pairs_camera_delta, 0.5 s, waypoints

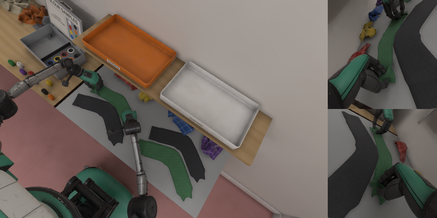R -206 74 997, -11 39 92, -29 -89 34, 13, tips 15 31 125, 21 58 126, 4 61 126, -12 60 122, -28 60 109. L -412 -126 1059, -10 40 91, -99 -11 -6, 19, tips 15 -27 124, 21 -61 126, 4 -61 125, -12 -60 122, -27 -60 109. Base. Camera 978, 11 -39 -91

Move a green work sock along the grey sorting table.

R: position x=+0 y=+2 z=+3 rotation rx=-0.5 ry=+0.0 rz=-0.1 grip=-13 thumb thumb_x=+0 thumb_y=+10 thumb_z=+0 index index_x=+0 index_y=-11 index_z=-2 middle middle_x=+0 middle_y=-11 middle_z=+0 ring ring_x=+0 ring_y=-12 ring_z=+0 little little_x=+0 little_y=-10 little_z=+0 | L: position x=-2 y=+0 z=+3 rotation rx=-0.1 ry=-0.3 rz=+0.2 grip=-18 thumb thumb_x=+0 thumb_y=-9 thumb_z=+0 index index_x=+0 index_y=+12 index_z=+0 middle middle_x=+0 middle_y=+10 middle_z=+0 ring ring_x=+0 ring_y=+11 ring_z=+0 little little_x=+0 little_y=+10 little_z=+0 | base forward=+0 left=+0 turn_left=+0.0
